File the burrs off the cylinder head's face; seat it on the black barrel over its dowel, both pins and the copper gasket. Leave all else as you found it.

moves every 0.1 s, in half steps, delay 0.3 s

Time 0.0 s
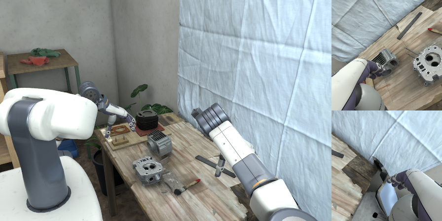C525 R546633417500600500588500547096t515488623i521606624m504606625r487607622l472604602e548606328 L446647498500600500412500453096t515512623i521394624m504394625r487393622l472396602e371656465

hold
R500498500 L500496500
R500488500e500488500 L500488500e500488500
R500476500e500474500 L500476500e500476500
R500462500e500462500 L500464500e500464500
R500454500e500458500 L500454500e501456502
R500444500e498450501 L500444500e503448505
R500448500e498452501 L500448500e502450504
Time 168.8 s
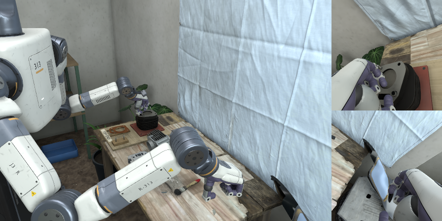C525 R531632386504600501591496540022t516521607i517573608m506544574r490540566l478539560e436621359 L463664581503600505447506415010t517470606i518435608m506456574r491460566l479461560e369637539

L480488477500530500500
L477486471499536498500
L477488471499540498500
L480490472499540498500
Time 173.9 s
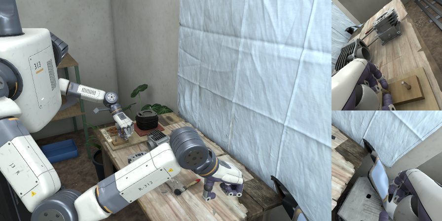C525 R531632386504600501591496540022t516521607i517573608m506544574r490540566l478539560e436621359 L441688551508599492432511572004t517468606i518442608m506456574r491460566l479461560e349612562

Lt501495499i501503498m500500498r499499499l500500499
Lt500495500i500502500m500501500r500500501l501500500
Lt500495500m500500501r500500501
Lt500499500i500499500m500500501
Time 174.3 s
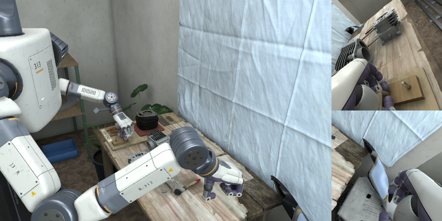C525 R531632386504600501591496540022t516521607i517573608m506544574r490540566l478539560e436621359 L441688551508599492432511572004t517471606i519447608m506456574r491460566l479461560e349612562

Lt500498499i500502498m500499499r500500499l500500499
Lt501496498i501505497m500500497r500500497l500500497
Lm500500497
Li501506497m500500497r500500497
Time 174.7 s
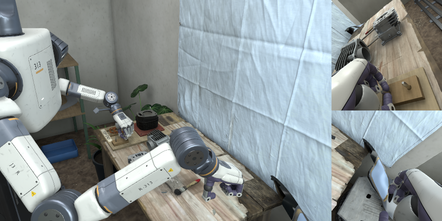C525 R531632386504600501591496540022t516521607i517573608m506544574r490540566l478539560e436621359 L441688551508599492432511572000t517466607i519447608m506457574r490460566l479461560e349612562

Lt500496498m500500497r500500497l501500497
Lm500500497
Lt500498499i501504498m500500497r500500497
Li501503498m500500497l500499498
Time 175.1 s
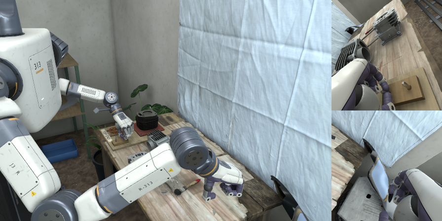C525 R531632386504600501591496540022t516521607i517573608m506544574r490540566l478539560e436621359 L441688551508599492432511572000t518465606i519448608m506456571r490460563l479461557e349612562

L501500502r499499499l499499499
L501496502t500499499r499498500
L500492500m500500501l500500501
L500488500
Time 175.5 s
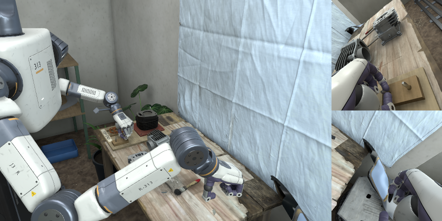C525 R531632386504600501591496540022t516521607i517573608m506544574r490540566l478539560e436621359 L441688551508599492432511572000t518465606i519448608m507456567r491460560l479460554e349612562

L500484500
L500480500
L500476500
L500470500
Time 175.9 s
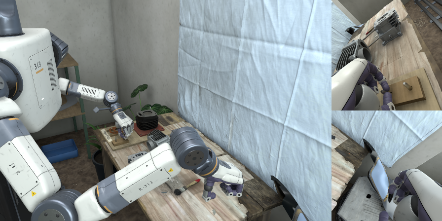C525 R531632386504600501591496540022t516521607i517573608m506544574r490540566l478539560e436621359 L441687551508599492432511572000t518465606i520447608m507456567r490459560l479460554e349611563

L505464504
L513456511
L524444523i500504498
L536426533m500500499
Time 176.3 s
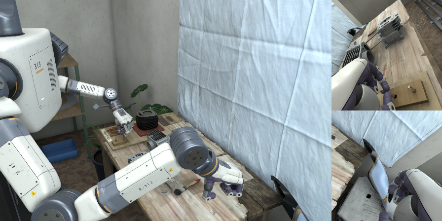C525 R531632386504600501591496540022t516521607i517573608m506544574r490540566l478539560e436621359 L441682551508599492432511572000t518465606i520448608m507456568r490459560l479460554e348609564

L547418543t500498500r500500499l500500499e538466543
L556426551
L568442561
L577462569
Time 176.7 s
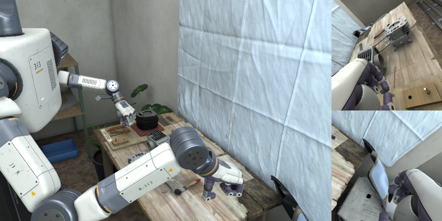C525 R531632386504600501591496540022t516521607i517573608m506544574r490540566l478539560e436621359 L445671556508599492432511572000t518465606i519448608m507456567r490459560l479460554e350605568

L581482572
L582496574t500497498
L580506575i501504497
L580512575t500496498m500499499r500499499l500499499
